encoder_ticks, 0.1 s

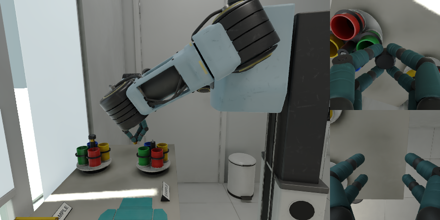R joints 30 61 -29 108 63 -86 106, 501 -329 193, 28 7 -96, 24 -97 0, 57, tips 19 -37 131, 19 37 131, -19 36 131, -19 -36 131. L joints 60 -1 -73 81 -123 100 116, 419 -80 160, 0 0 -100, 75 66 0, 4, tips 19 10 130, 19 -10 129, -19 -9 130, -19 10 130. Torso joints 761. Base. Camera 119 615 411, 24 -95 -19, -97 -24 -2
2388,2743,1722,3276,2760,1075,3250,57,19,-37,131,19,37,131,-19,36,131,-19,-36,131,2733,2039,1219,2973,651,3191,3366,4,19,10,130,19,-10,129,-19,-9,130,-19,10,130,761,0,0,2048

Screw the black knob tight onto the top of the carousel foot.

2389,2743,1722,3276,2760,1074,3250,57,19,-37,131,19,37,131,-19,36,131,-19,-36,131,2755,1954,1202,2976,669,3224,3581,0,19,3,126,19,2,124,-19,4,124,-19,-3,124,760,0,0,2048
